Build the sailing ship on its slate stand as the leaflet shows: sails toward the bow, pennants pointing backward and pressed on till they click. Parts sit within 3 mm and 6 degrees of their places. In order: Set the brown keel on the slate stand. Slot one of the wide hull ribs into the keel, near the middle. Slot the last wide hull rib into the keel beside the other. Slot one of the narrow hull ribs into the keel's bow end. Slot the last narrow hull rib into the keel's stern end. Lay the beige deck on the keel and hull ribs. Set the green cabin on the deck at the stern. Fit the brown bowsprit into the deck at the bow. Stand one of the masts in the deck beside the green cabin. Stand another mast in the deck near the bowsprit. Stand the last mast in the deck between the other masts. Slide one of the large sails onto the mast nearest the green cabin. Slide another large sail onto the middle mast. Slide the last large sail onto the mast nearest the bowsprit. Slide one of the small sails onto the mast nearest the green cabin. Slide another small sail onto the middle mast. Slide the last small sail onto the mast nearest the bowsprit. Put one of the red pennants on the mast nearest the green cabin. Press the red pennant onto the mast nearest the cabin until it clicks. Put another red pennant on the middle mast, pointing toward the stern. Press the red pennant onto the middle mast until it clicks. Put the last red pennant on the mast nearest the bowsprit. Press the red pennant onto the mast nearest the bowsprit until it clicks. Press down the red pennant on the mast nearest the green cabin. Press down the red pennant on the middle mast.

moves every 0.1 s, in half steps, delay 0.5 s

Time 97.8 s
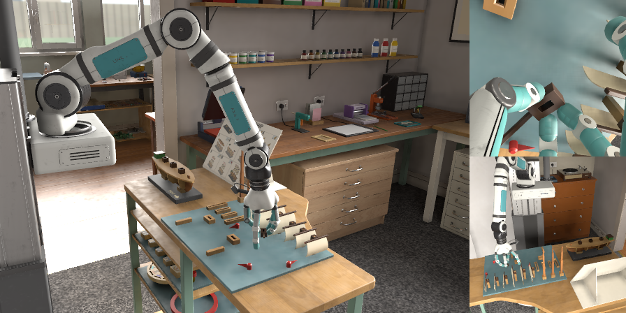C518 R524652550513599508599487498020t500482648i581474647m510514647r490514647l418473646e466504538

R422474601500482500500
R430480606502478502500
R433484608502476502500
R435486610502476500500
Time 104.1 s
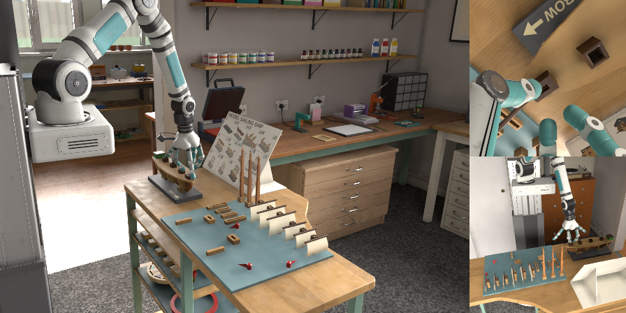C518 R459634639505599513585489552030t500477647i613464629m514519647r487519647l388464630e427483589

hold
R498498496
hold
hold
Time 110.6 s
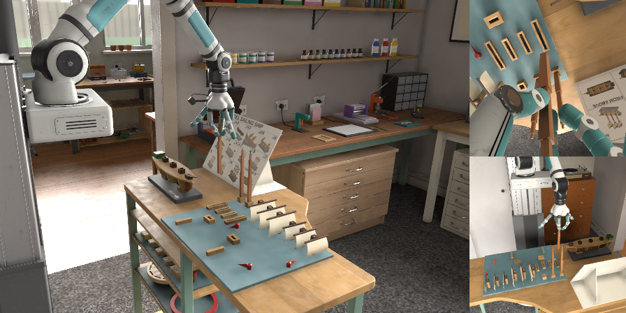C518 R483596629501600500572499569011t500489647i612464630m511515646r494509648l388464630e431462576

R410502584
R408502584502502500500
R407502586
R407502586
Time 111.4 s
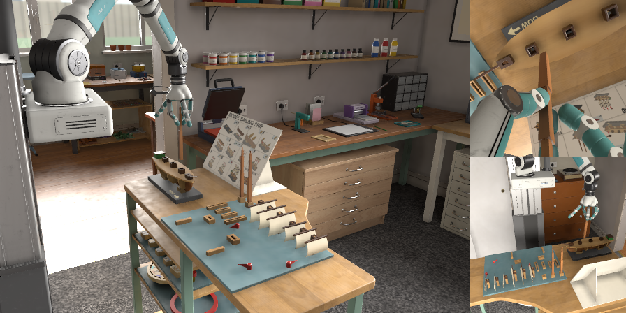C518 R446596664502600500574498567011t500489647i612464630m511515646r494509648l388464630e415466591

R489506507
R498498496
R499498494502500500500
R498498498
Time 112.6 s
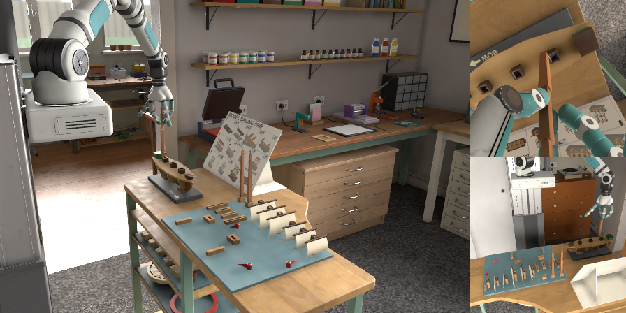C518 R427601685502600502574497567011t500489647i612464630m511515646r494509648l388464630e406477603

hold
hold
hold
R498498496
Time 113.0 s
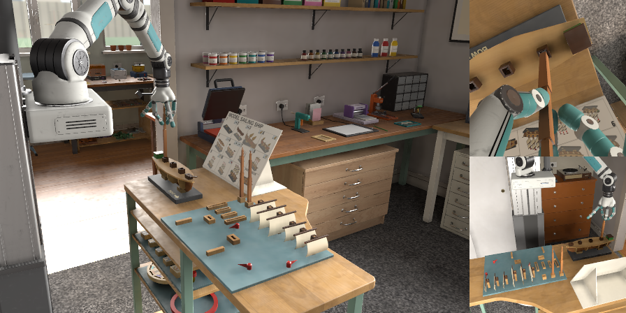C518 R428603689501600503572497569011t500489647i612464630m511515646r494509648l388464630e407480605

R498500496
R498504496498500498500
R498506498
R498508498500500500500
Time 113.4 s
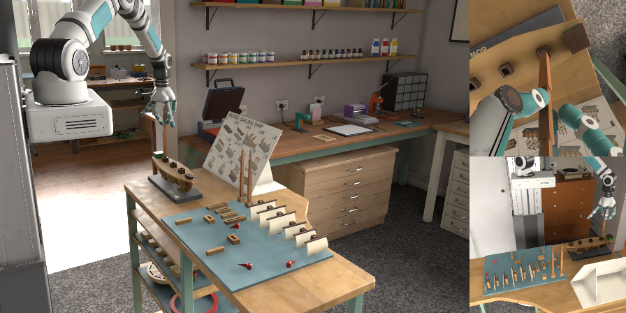C518 R428603689501600504572497569011t500489647i612464630m511515646r494509648l388464630e407480605

R498506496
hold
hold
R500498498
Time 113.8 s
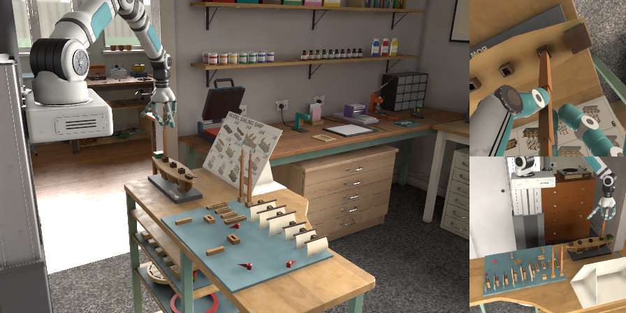C518 R428604688502600503572497569011t500489647i612464630m511515646r494509648l388464630e407481606

hold
R498502496
R498514496
R498532496
R498540498
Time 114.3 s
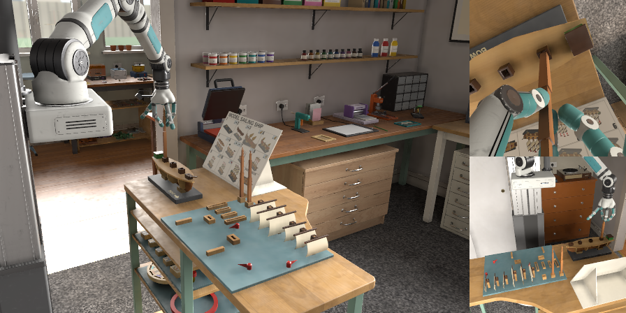C518 R428605688502600503572497569011t500489647i612464630m511515646r494509648l388464630e407481606

R498540498
R498528498
R498516496
R498504496
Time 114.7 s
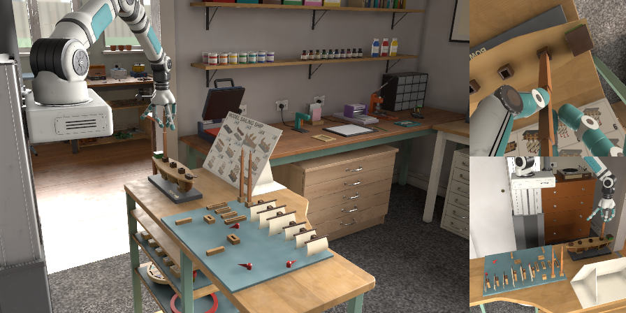C518 R428606688502600503572497569011t500489647i612464630m511515646r494509648l388464630e407482607

hold
hold
hold
Rt500499500i501500499r501498499l499500499
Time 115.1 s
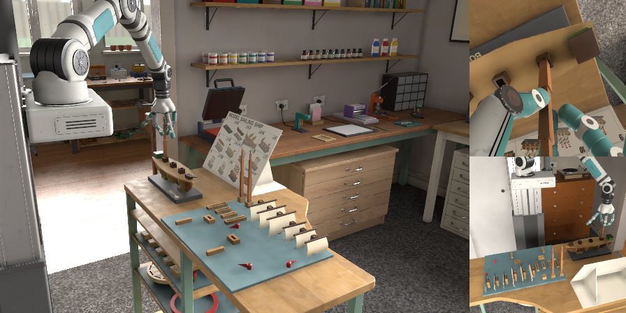C518 R428615688501600503572497569011t500489647i612464630m511515646r494509648l388464630e408487609

Rt500499500i501500500r500499500l499500500
Rm500501500r500501500
Rm501501500r499501500
R500498498t500499500i500500501m501502500r499501500l500500501
R500492498i498500502m502502500r499501500l502500502
R500462498t500495500i499500501m503504500r497504500l501500501
R498428496t500492499i500500499m504506500r494507499l500500499
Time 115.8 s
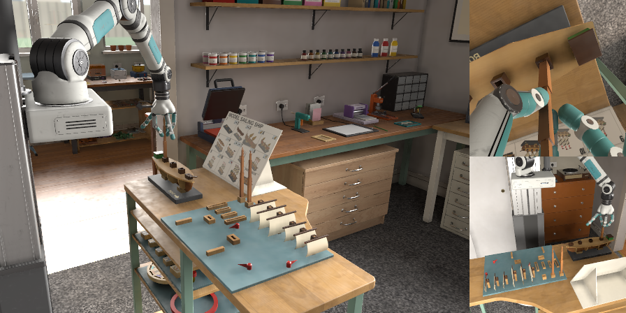C518 R428616688502600503572497569012t500487647i612464630m511515646r494510648l388464630e408488609

R498410496m503504500
R501410494i503499497l497499497
R511410491498500500500i503499498m500500501r498502500l497499498
R524418480m499498500r499500500
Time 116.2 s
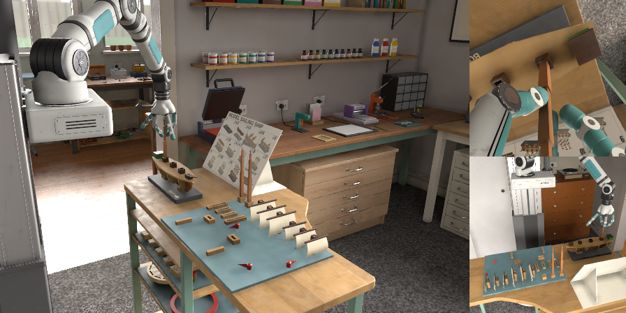C518 R428616688502600503572497569015t500487647i612464630m512517646r494511648l388464630e408488609

R554452457i503499497l497499497
R582486438m499497500
R597506427m498497500
R597510427498498500500
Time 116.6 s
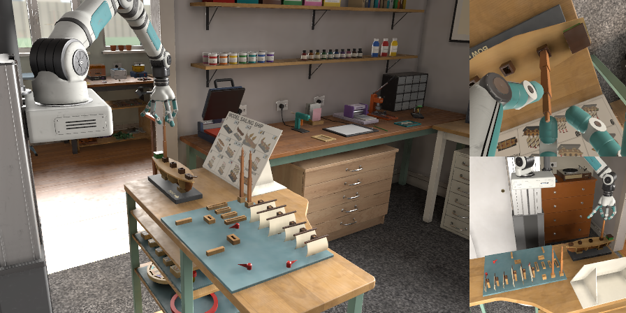C518 R428599688502600504572496569029t500479646i609465633m515521646r489517647l391465633e407478604

R593510426
R593512427
R595512427
R595514427498500500500
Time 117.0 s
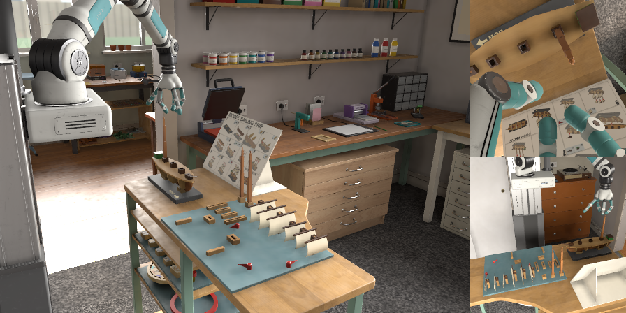C518 R439589680502600503572497569028t500479646i612464630m514520646r488517647l388464630e411470597

R595514427
R595514427
R595514427500500500500
R595514427498498500500
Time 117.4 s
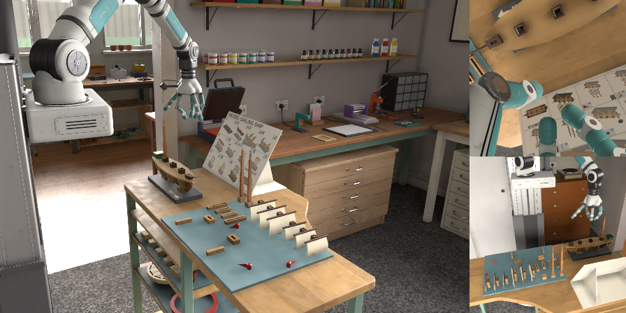C518 R460591665501600502572498570027t500479646i612463630m513517646r487517647l388464630e420468591

R595514427
R595512429
R593514427
R591516430498500500500
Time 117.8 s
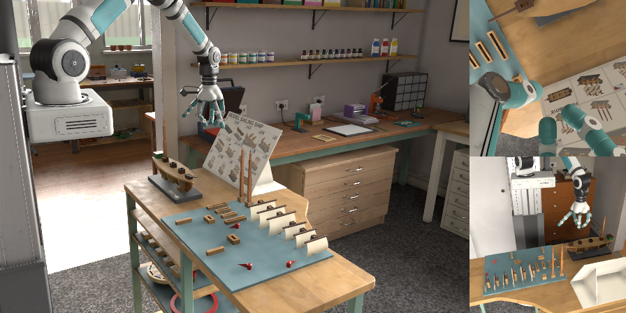C518 R481595650501600501572499570026t500479646i612463630m513517646r487517647l388464630e430470585

R567534446
R541550468
R515536485
R505512494
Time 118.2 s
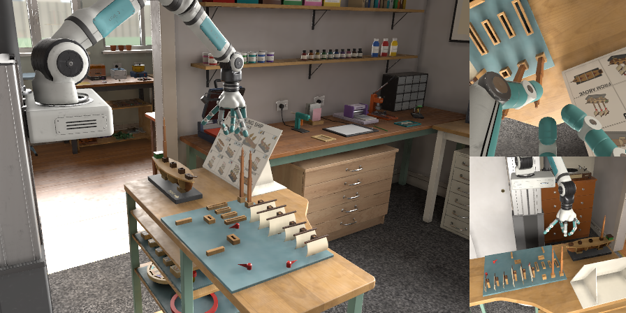C518 R502598635500600501571499571026t500479646i612463630m513517646r487517647l388464630e441474580

hold
hold
hold
R498526496
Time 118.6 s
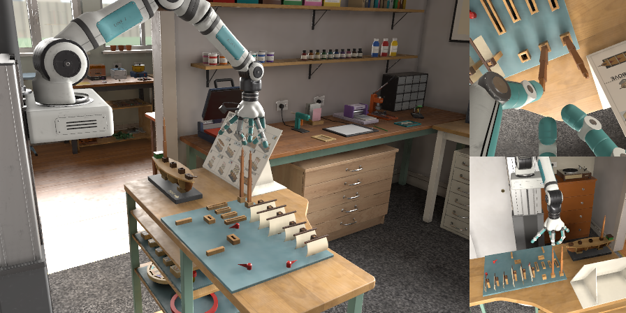C518 R517606624500600500571501571026t500479646i612463630m513517646r487517647l388464630e450482577

R498556496
R498568496
R500564498502498500500
R498560496
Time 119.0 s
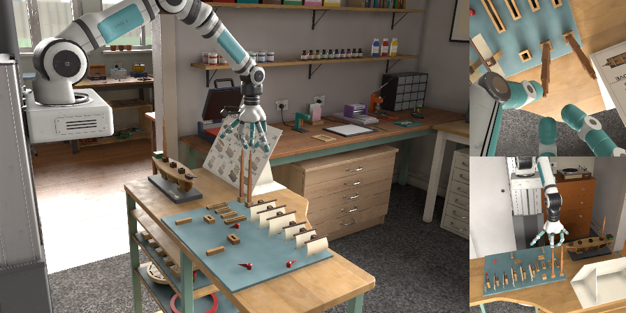C518 R517607624500600500571500571026t500479646i612463630m513517646r487517647l388464630e451483577

R498556496
R498542498
R498528498
R498512498
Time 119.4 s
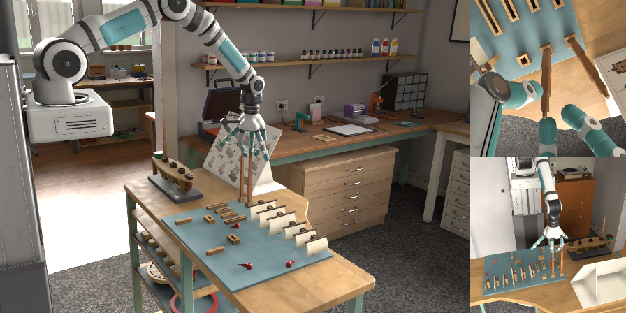C518 R517617624500600499571501571026t500479646i612463630m513517646r487517647l388464630e453489578

hold
hold
hold
hold
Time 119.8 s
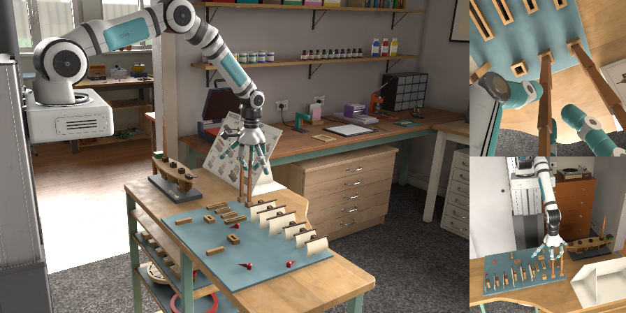C518 R517629624500600500570500571026t500479646i612463630m513517646r487517647l388464630e456497580

Rt500505501m498497500r502497500
hold
Rt500505500r502497500
Rt500506499r502497500
Rr502497500
Rr502497500
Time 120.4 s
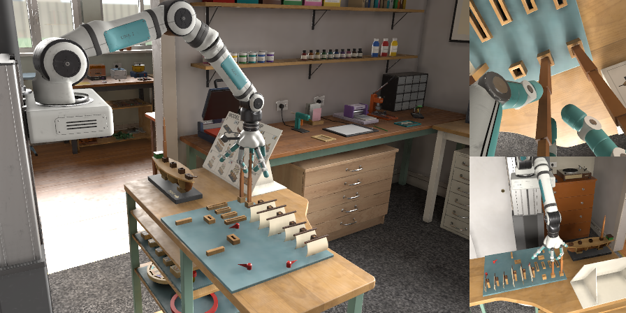C518 R517631624500600500570500571026t500479646i612463630m513517646r488517647l388464630e457498580

Rt500501500r502497500
Rr502497500
Rr503496499
Rr503496498
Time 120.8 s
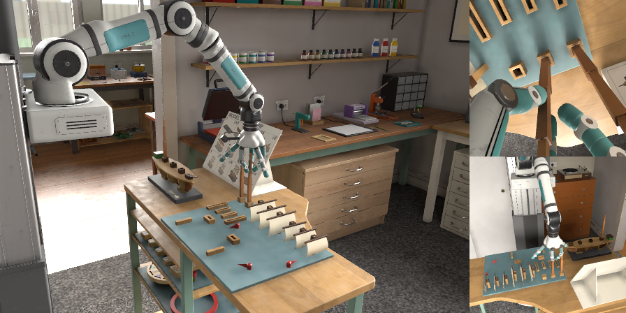C518 R517631624500600500570500571017t500486647i612463630m511515646r490514647l388464630e457498580

Rr504495498
Rt500501500r504495498
R498496496
R498482496t500503499
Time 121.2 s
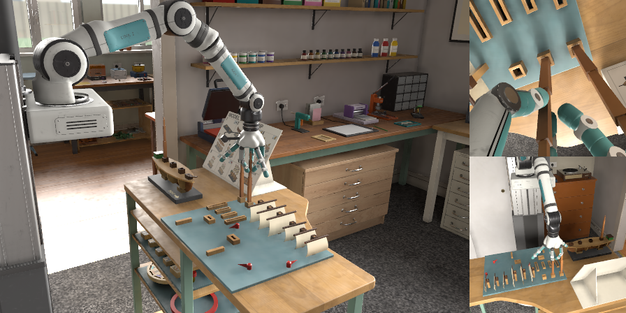C518 R517631624500600500570500571013t500488647i612463630m511515646r492511647l388464630e457498580

R500462498t500505498
R500440498t500506497
R494426499
R471412507500502500500
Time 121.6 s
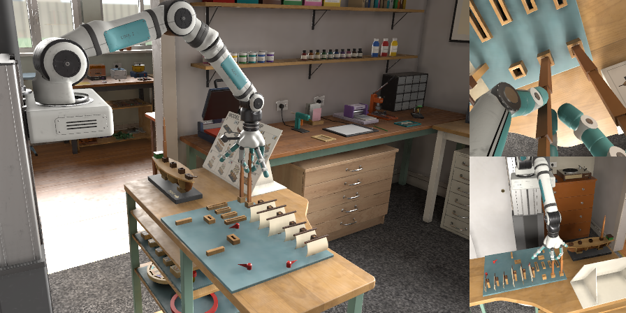C518 R517631624500600500570500571011t500487647i612463630m511515646r495508647l388464630e457498580

R446408515
R425412523500502500500
R413424526500502500500
R405444531500502500500
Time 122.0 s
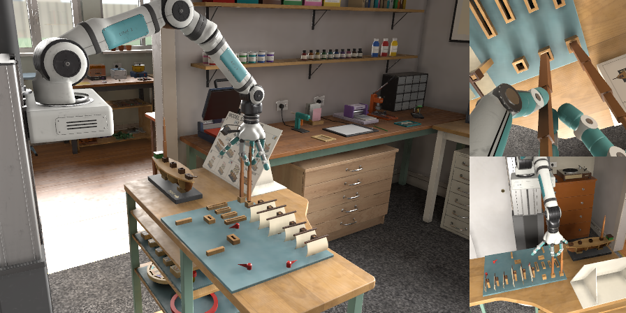C518 R517620624500600500570500571010t500488647i612463630m511515646r495509647l388464630e454490579

R396462532500502500500
R390480534502502500500
R388490536502504500500
R388494536
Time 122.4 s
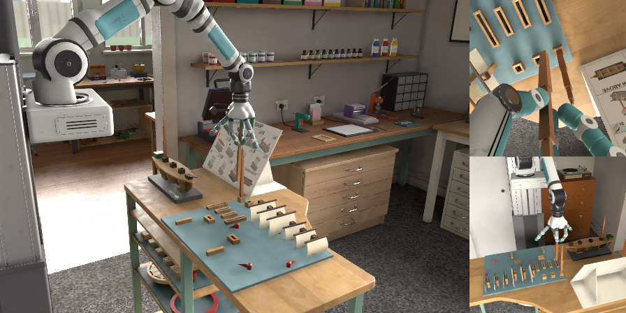C518 R505604628501600500571499570010t500488647i612463630m511515646r495509647l388464630e446477578

R388496536500502500500
R386496535500502500500
R390498536502502500500
R411514528502502500500
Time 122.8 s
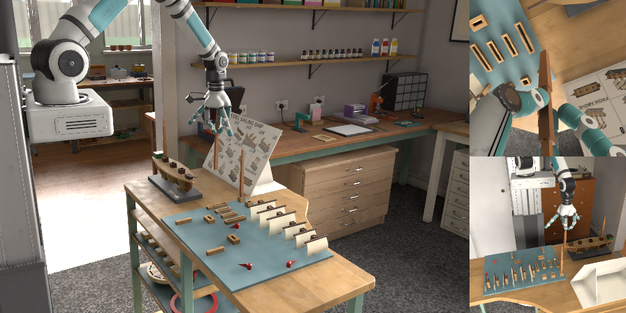C518 R483597636502600501572498569010t500488647i612463630m511515646r495509647l388464630e433466579

R436528518
R467524507
R488508501
hold
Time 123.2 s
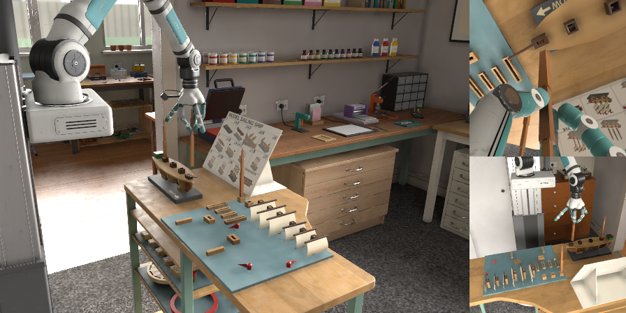C518 R459596644503600501574497567010t500488647i612463630m511515646r495509647l388464630e421461582

hold
hold
R507500513502502500500
R513502527504502498500
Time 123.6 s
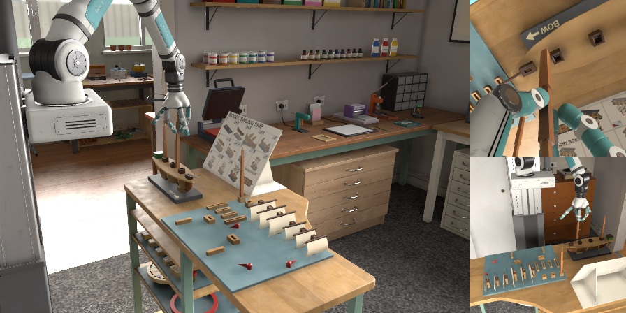C518 R448601648503600501574497567010t500488647i612463630m511515646r495509647l388464630e416462586

R514506525
R507508515502500498500
R503504506
hold
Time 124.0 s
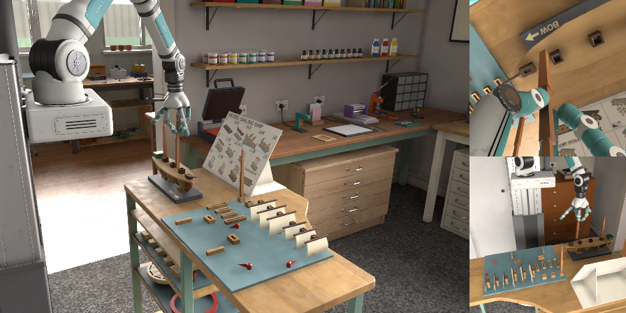C518 R448601648502600502574497567010t500488647i612463630m511515646r495509647l388464630e415462586

hold
R498498496
hold
hold
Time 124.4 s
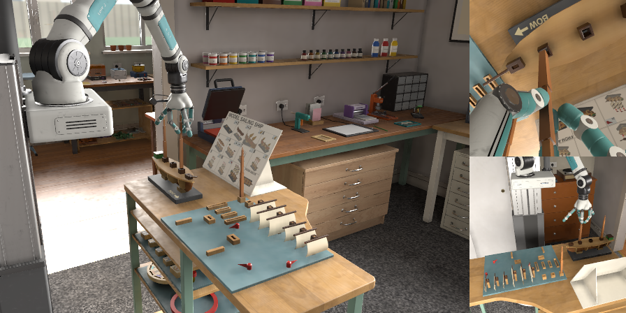C518 R450603653503600503575495566010t500488647i612463630m511515646r495509647l388464630e417465589

hold
R496498496
hold
R498496496
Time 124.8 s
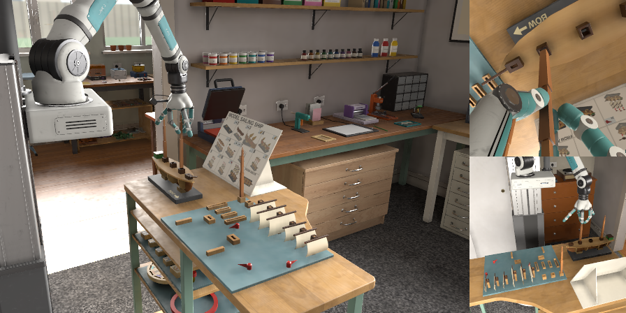C518 R450603654503600504575495566010t500488647i612463630m511515646r495509647l388464630e417465589

hold
hold
R500500498
R500502498
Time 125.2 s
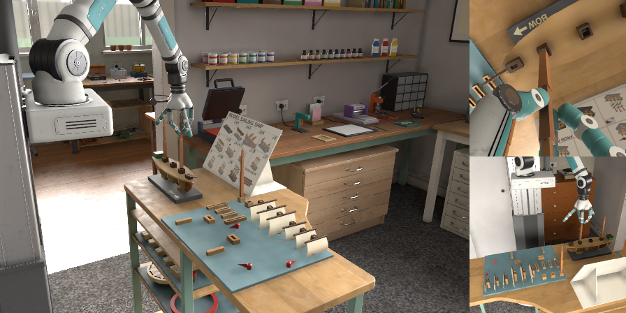C518 R450603653503600504575495566010t500488647i612463630m511515646r495509647l388464630e417465589

R498504498
R498506496
R498508496
R498508496
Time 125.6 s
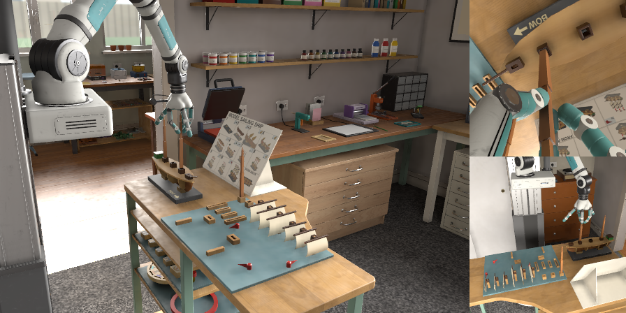C518 R450603653503600504575495566010t500488647i612463630m511515646r495509647l388464630e417465589

hold
hold
hold
R500518498
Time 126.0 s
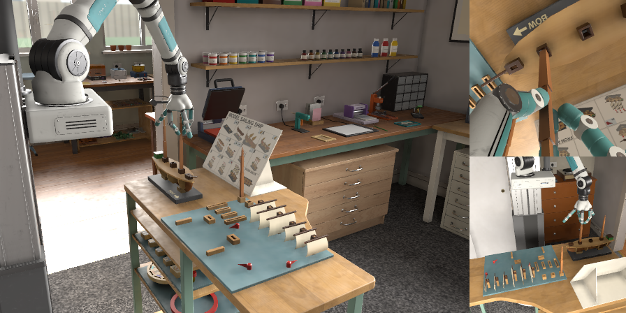C518 R450604653503600504575495566010t500488647i612463630m511515646r495509647l388464630e417465590

R498538498
R498540498
R498526498500498500500
hold
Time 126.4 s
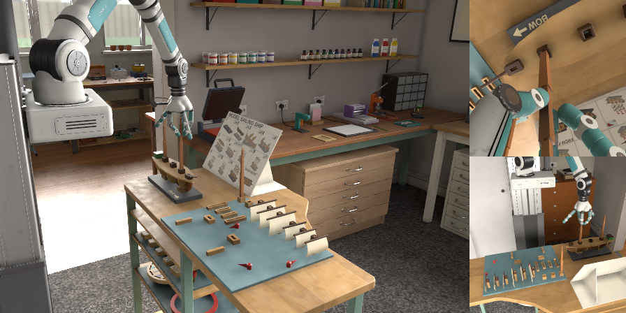C518 R450605653503600503575495566010t500488647i612463630m511515646r495509647l388464630e417466590

R498500496
hold
hold
Rt500499500r501496498
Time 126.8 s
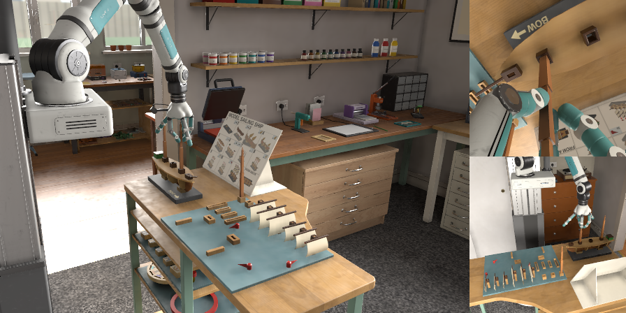C518 R450612654503600503575495566010t500488647i612463630m511515646r495509647l388464630e419470593

Rt500499500r500499499
Rr500501500
Rm501501500r499501500
Rt500500499r499501500
R500492498t500499500m501502500r499501500
R500464498t500497500m502503500r498503500
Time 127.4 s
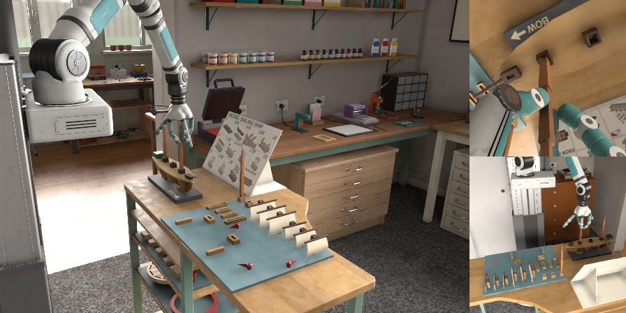C518 R450613653503600503574495567011t500487647i612463630m511515646r495509647l388464630e419471594

R498432496t500493500m504506500r495506500
R498414496t500493500r494507500
R500412496m502503500r495505500
R506410499m500500501
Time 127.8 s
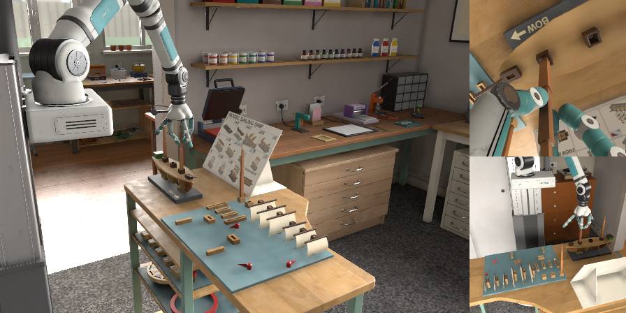C518 R450613653503600503574495567013t500487647i612463630m511515646r495510647l388464630e419471594

R520414500
R560448502m498498500
R596488501498498502500m498497500
R616512501
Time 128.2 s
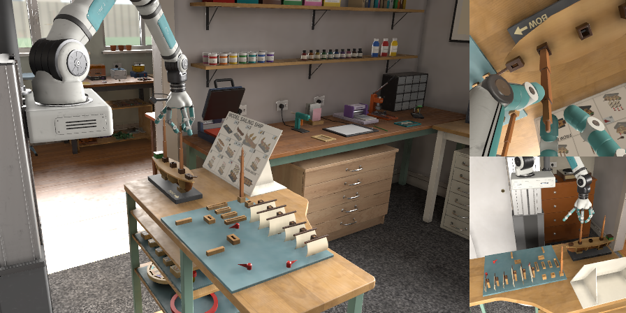C518 R450599653503600504574495567026t500480647i612463630m515520646r490516647l388464630e416464588

R619516499498498502500m499498500
R614520489498496502500
R607524474
R601530455500498500500
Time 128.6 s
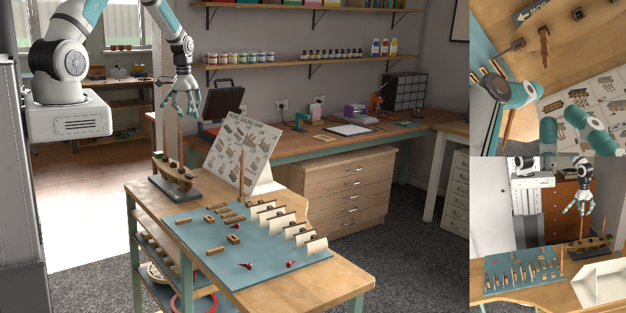C518 R458585654503600503574495567028t500479647i612463630m514519647r488517647l388464630e416458582

R594534443500498500500
R589538432498498500500
R579540431498498500500
R557552447
